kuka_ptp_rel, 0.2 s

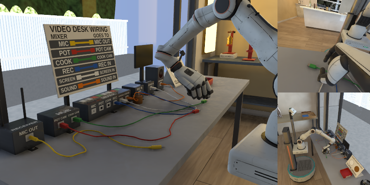R joints 15 42 83 -63 113 149, 520 -273 37, -4 -42 -91, -100 8 1, 13, tips 25 42 155, 25 91 157, 9 62 105, -14 57 93, -31 55 85. Torso joints 394. Base. Camera -49 827 372, 65 -72 -25, -74 -67 0

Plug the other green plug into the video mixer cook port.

PTP_REL {A1 0.45, A2 0.14, A3 0.32, A4 -0.11, A5 -1.58, A6 0.44}
GRIP(13.6)
